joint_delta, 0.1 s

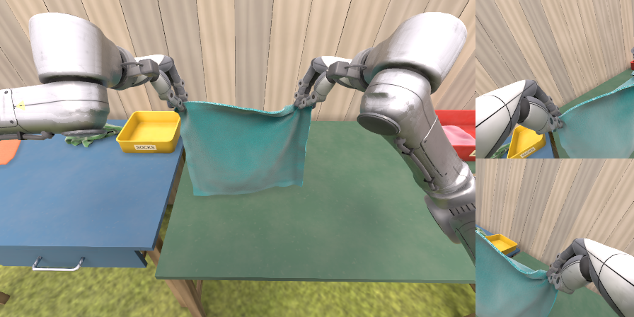R joints 50 41 -19 139 42 -103 64, 588 -146 393, 26 27 -93, 95 9 29, 0, tips 19 50 132, 26 57 135, 7 61 136, -11 53 132. L joints 72 71 -56 139 48 -71 89, 591 130 394, 25 -28 -93, -95 10 -29, 0, tips 17 -43 135, 23 -57 136, 9 -55 137, -12 -51 131. Torso joints 742. Base. Head 0 43. Camera 139 0 646, 73 0 -68, 0 -100 0

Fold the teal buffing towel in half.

R500500501500500500500500t502523489i496484492m499487494r500500500 L500499500499500500500500t504463482i498520491m497512494r500500500 B500500500 E501500
